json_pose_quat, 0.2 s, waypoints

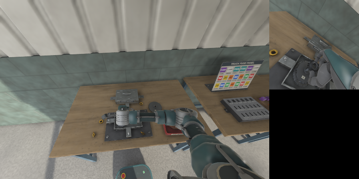R 467 41 930, 3 8 -100, 100 -6 3, 19, tips 17 22 109, 17 68 107, 6 44 63, -10 42 56, -22 41 51. Base. Head -8 47. Camera 132 -15 1568, 68 -9 -73, -14 -99 0
{"arm": {"position": [0.467, 0.041, 0.930], "rotation": [0.017, -0.727, -0.685, -0.038], "gripper": 0.019, "thumb": [0.017, 0.022, 0.109], "index": [0.017, 0.068, 0.107], "middle": [0.006, 0.044, 0.063], "ring": [-0.010, 0.042, 0.056], "little": [-0.022, 0.041, 0.051]}, "base": [0.000, 0.000, 0.000], "head": [-0.141, 0.819]}

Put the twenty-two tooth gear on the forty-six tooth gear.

{"arm": {"position": [0.468, 0.041, 0.924], "rotation": [0.018, -0.727, -0.685, -0.035], "gripper": 0.003, "thumb": [0.020, 0.048, 0.094], "index": [0.022, 0.045, 0.095], "ring": [-0.011, 0.042, 0.056], "little": [-0.021, 0.041, 0.051]}}
